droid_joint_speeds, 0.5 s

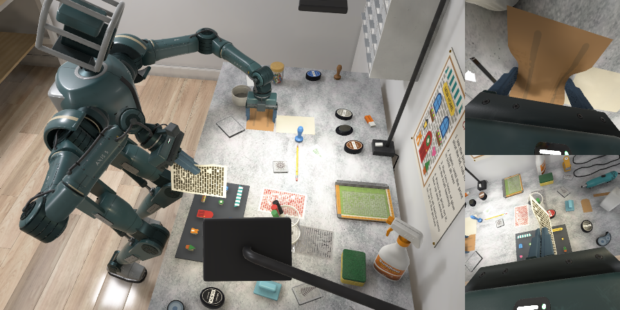R joints 123 75 -84 126 84 -87 -128, 434 -299 304, 71 0 -71, 0 -100 0, 0. L joints 84 40 -89 78 -94 87 132, 546 243 12, 0 0 -100, 100 7 0, 92. Torso joints 270. Base. Camera 663 -948 1086, -13 67 -73, 98 18 -2

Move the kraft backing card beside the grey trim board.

[0.00, 0.00, 0.00, 0.00, 0.00, 0.00, 0.00, 1.00, 0.00, -0.12, 0.01, -0.04, 0.00, 0.02, 0.15, 0.16, 0.000, 0.000, 0.000, 0.000]
